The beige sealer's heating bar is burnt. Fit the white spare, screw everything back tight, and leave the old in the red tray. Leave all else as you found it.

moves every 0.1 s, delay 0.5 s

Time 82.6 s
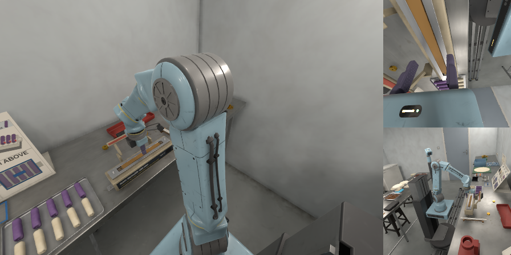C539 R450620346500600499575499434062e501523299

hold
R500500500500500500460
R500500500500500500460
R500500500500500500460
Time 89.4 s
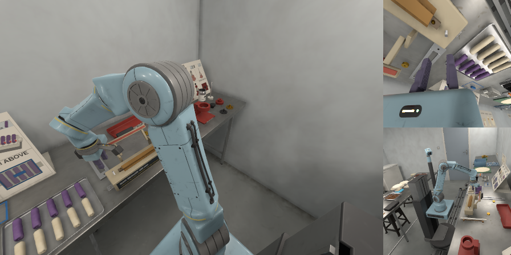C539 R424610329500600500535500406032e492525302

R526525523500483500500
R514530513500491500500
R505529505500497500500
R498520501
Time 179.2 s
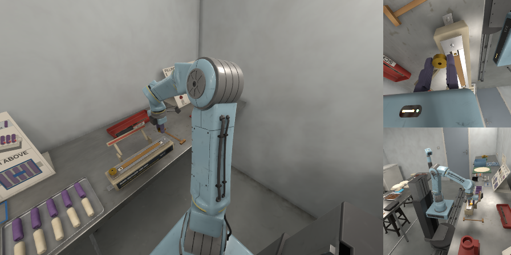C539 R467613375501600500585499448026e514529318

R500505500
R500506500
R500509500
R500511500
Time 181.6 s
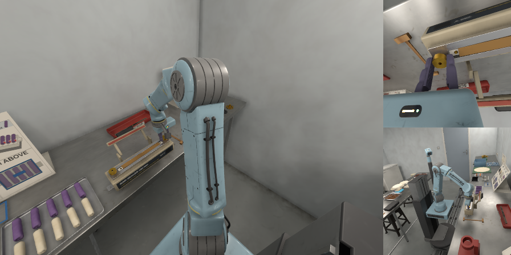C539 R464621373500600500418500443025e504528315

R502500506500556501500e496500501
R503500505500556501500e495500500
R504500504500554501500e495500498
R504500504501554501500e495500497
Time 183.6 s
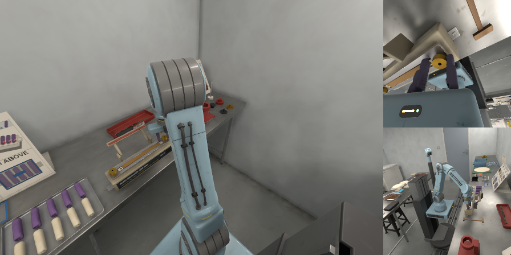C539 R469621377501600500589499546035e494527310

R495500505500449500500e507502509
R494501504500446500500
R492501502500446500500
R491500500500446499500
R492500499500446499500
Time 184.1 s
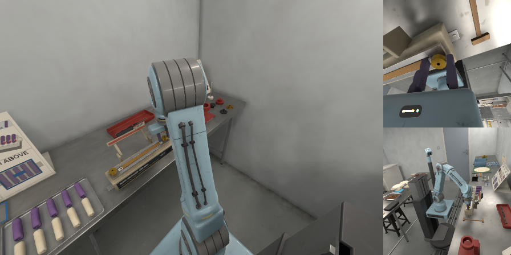C539 R469621378500600500570500571035e495528312

R492500497500446500500
R494500496500446500500
R495500494500446500500
R495500494500446500500e509500501
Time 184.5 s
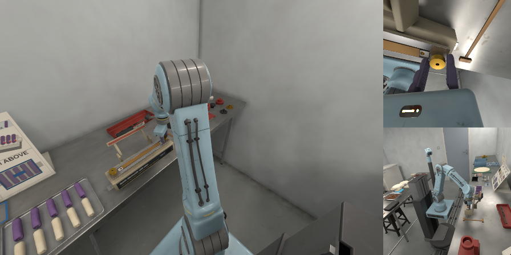C539 R466622379500600500488500599035e497529315

R497500493500445500500e509500501
R499501492500446499500e508499500
R499500492501447499500
R501500492500446500500
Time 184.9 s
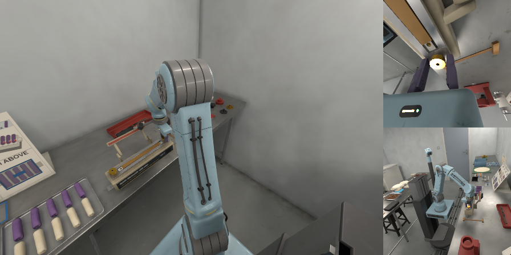C539 R463622377500600500420500560035e499529316

R503500493500448500500
R505500494500449500500
R506500494500448500500
R506500496500448500500
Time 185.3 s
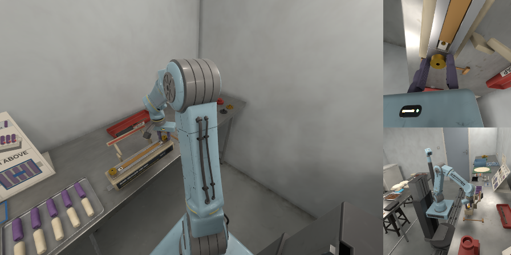C539 R462621374500600500402500482035e502528316

R506500497500448499500e511500502
R507501498500448499500
R508501500500449500500
R507500502500449500500
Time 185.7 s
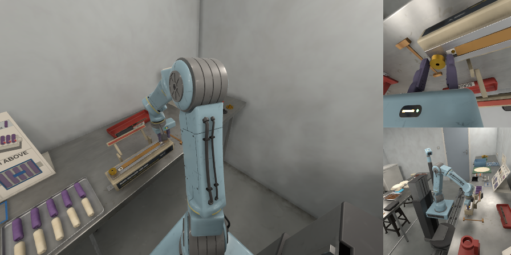C539 R464621372500600500435500424035e506528315

R507500503499448500500
R507500504499447500500
R505500505500451500500e514505509
R502500506500461500500
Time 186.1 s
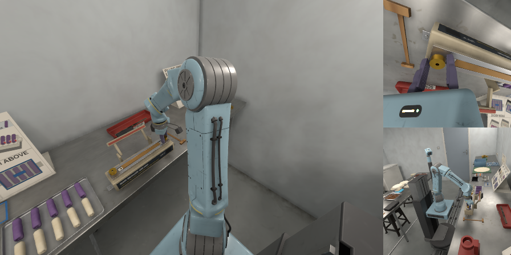C539 R467622371500600500517500401035e510528316

R499501505500473500465
R499501502500487500500
R499500500
hold
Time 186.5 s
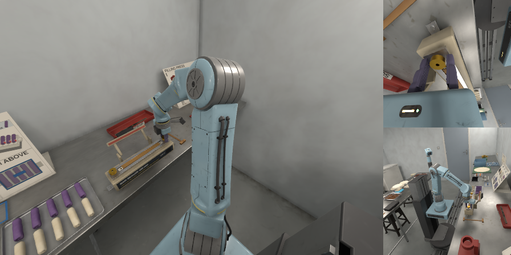C539 R470621372500600500580500440035e515529318

R500500500
hold
R500500499500506500500
R499500498500520500500
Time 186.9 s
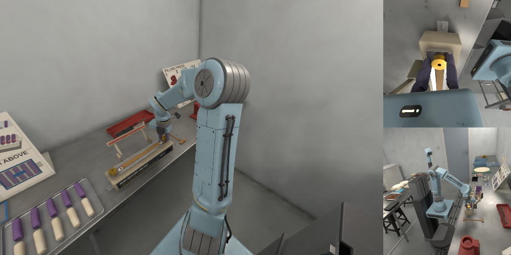C539 R470621374500600500592500462027e517530321

R498500497500534500500
R497500496500545500500
R496500496500550500500
R495499497500552500500
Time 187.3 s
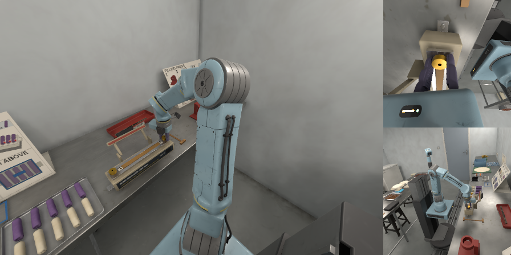C539 R469621374500600500592500461026e517530320

R495499498501552500500
R494499499501552500500
R494499500500552500500
R494499502500552500500
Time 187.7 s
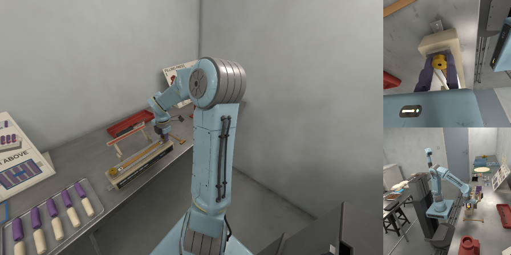C539 R468622372500600500558500419026e512528317

R495499503501552500500
R495499504501552500500
R496499504500552501500e495500501
R497499505500553501500e495501502
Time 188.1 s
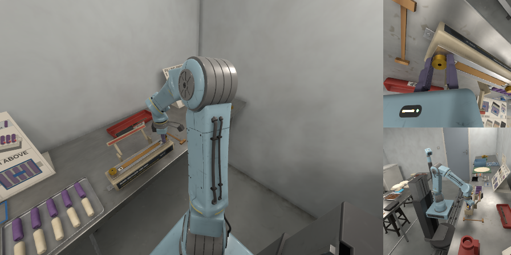C539 R466622372500600500484500401026e507528315

R498499506500552500500e494501501
R499499506500554500500
R500498506500554500500
R502498506500554500500
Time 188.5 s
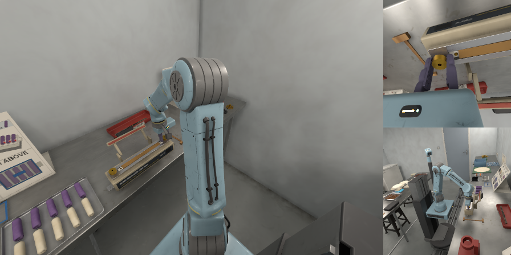C539 R464622373500600500420500441026e504528315

R503498506500554501500
R504498505500554501500
R505498504500554500500
R505498503500554500500
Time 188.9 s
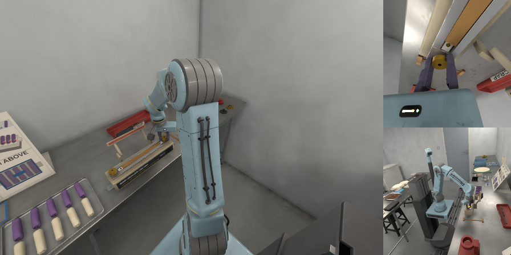C539 R463622375500600500401500516026e500528316

R506498502500554500500
R506498501500553500500
R506498500500553500500
R506498499500553500500e499498496
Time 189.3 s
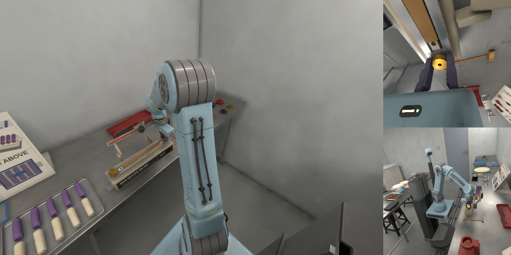C539 R465622378500600500444500583025e498528315

R505498498500553501500
R504498497500546501500
R503498498500537500500
R502498499500524500510
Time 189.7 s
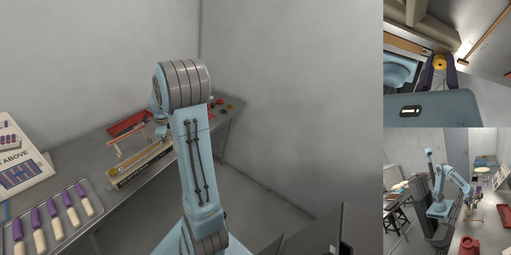C539 R467622378500600500531500595025e495528313

R501498500500511501500
hold
hold
hold
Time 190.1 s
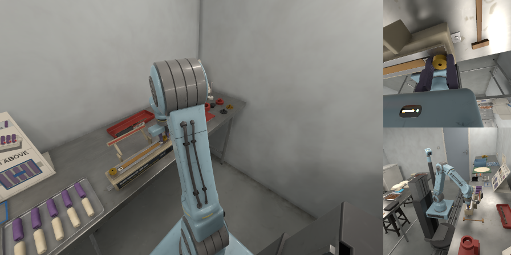C539 R469622377501600500581500559025e494528311

hold
hold
hold
R501501502500484500500
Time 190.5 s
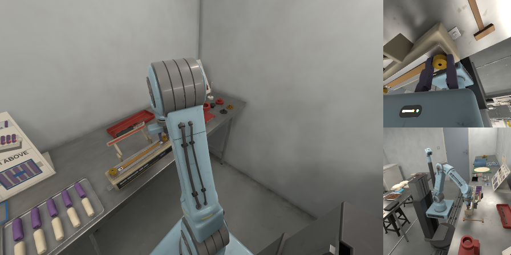C539 R469622377500600500589500545029e494527311

R500500505500468499500
R498500506500456499500
R495500505500449500500
R493500503500447500500
R492500502500446500500
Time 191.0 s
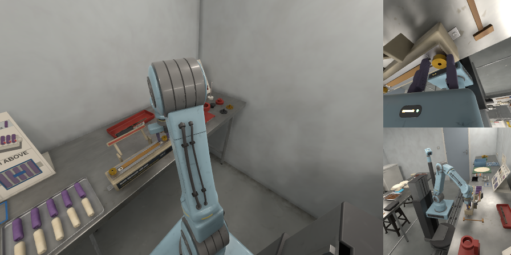C539 R469622377500600500588500548035e495528311

R492500501500445500500e507502506
R493500499500446500500e508501505
R493500497500445499500e506500504
R493500496501446499500
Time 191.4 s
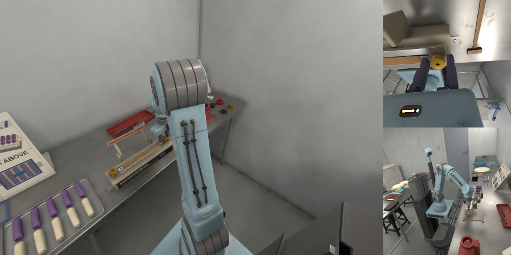C539 R468622379500600500538500592035e495528314

R494501495500446500500
R495500493500445500500
R497500492500446500500
R499500492500447499500
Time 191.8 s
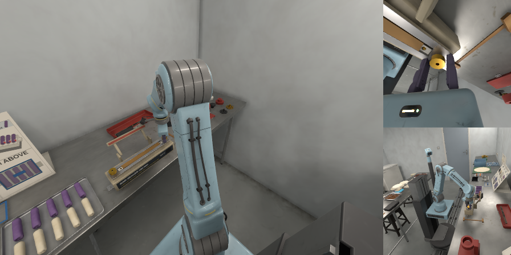C539 R464622379500600500449500586035e498529316

R500501493500447499500
R501500492500447500500e510499499
R503500493500447500500e511499499
R505500494500449500500e510499499
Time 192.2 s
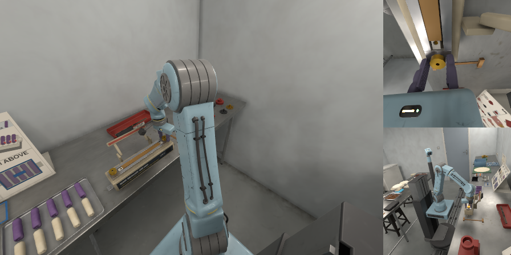C539 R462622376499600500402499522035e500528316

R505500494500448500500
R506500495500448500500
R507500497500448499500
R508500499500448499500
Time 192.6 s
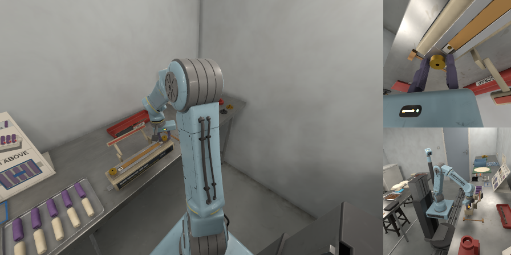C539 R463622373500600500416500446035e504528316

R508500500500448500500
R507501502500448500500e513502505
R507500503500448500500e514503507
R506500504499449500500e513504508
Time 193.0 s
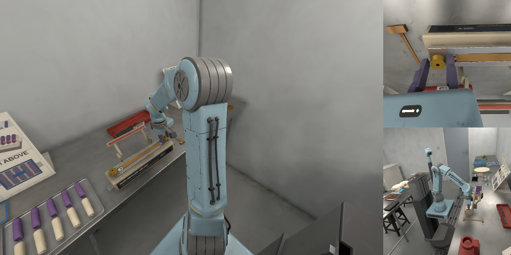C539 R466622371500600500478500402035e508528315

R504500505499452500500e512504509
R502500506500461500500e510505509
R500500505500474500465
R499501502500487500500
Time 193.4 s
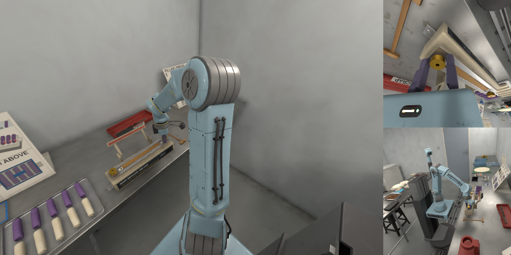C539 R468622371500600500545500411035e513528317

hold
hold
hold
hold
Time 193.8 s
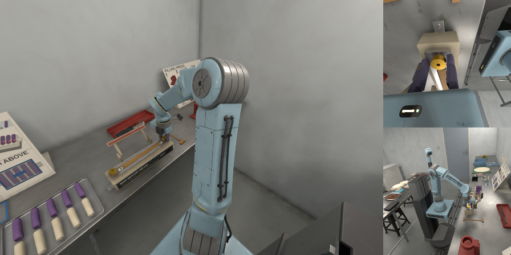C539 R470621374500600500591500459033e517530320

R500500499500506500500
R499500498500521500500
R498500496500535500500
R497500496500545500500
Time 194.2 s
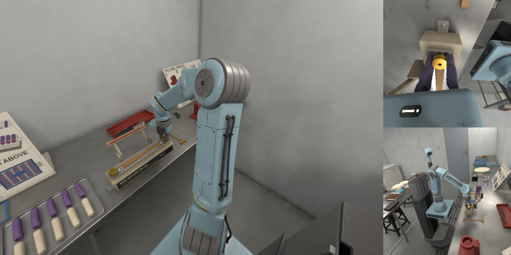C539 R469622374500600500592500462025e517530321

R496500496500550500500
R495500497500551500500
R495500498500552500500
R494500499501553500500
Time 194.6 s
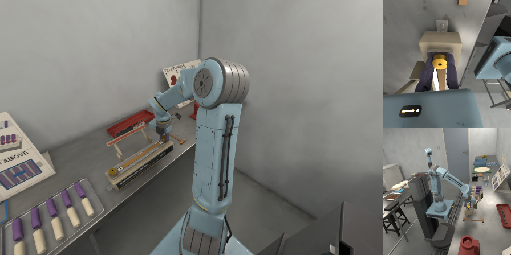C539 R469622373500600500578500438025e515529319

R494500500501553500500
R494500501501552500500
R495499502501552500500
R495499503501552500500
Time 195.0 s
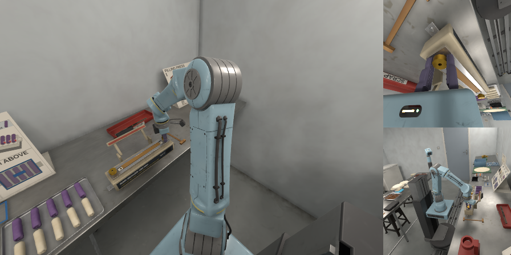C539 R467622372500600499514499401025e510528316

R496499504501552501500e495500501
R497499505501553501500
R498499505500553500500
R499499506500554500500
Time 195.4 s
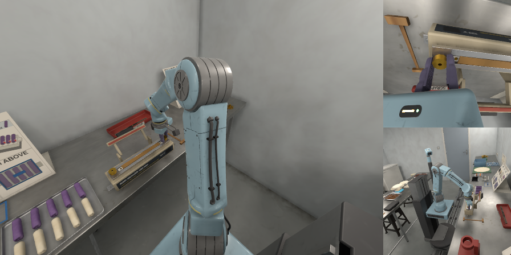C539 R464622372500600499440500420025e505528315

R500499506500554501500
R501499506500554501500
R502499506500554501500
R503499505500554501500
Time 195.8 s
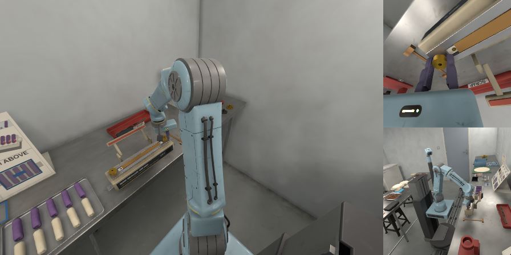C539 R463622374500600500403500476025e502528316

R504499504500555501500
R505499503500555501500
R506499502500555501500
R506499501500554501500
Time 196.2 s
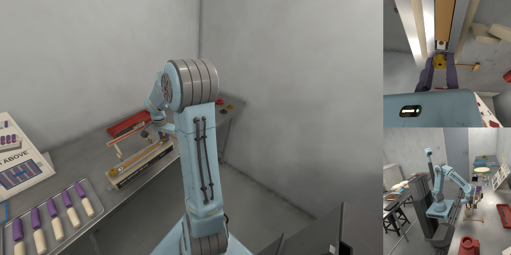C539 R464622377500600500421500561025e499529316

R506498500501554501500e500499496
R506498499501554501500
R505498498500554501500
R504498497500548500500
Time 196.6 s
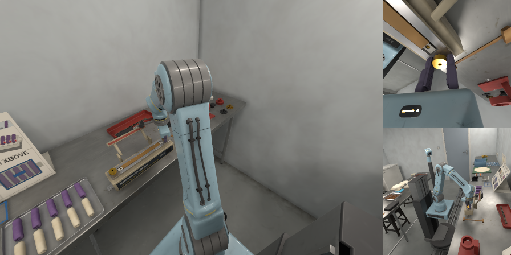C539 R466622378501600500481500598025e496528314

R503498498500537500500
R502499499500525501510
R501498500500511500500
R501498500500503500500
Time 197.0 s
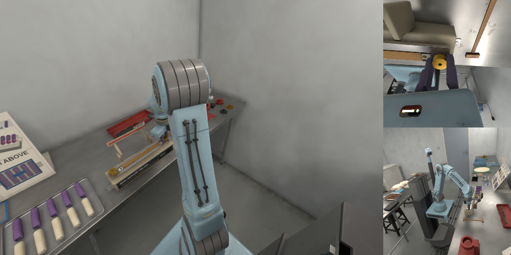C539 R469622377500600500565500576025e495528312

hold
R500501500
hold
hold
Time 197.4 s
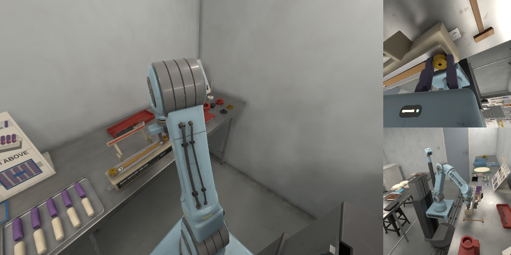C539 R469622377500600500589500546033e494528311

hold
R501500503500484500500
R500500505500468500500
R498500506500456500500
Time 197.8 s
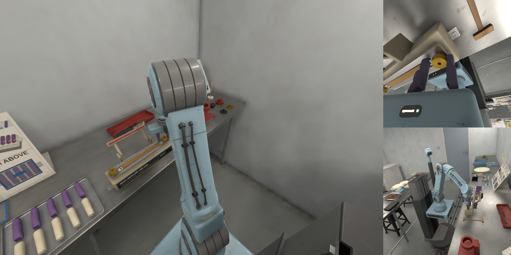C539 R469622377500600500589500546035e494528311

R495500505500449500500
R493500503500447499500
R492500502501446499500
R492500501500445500500e507501506
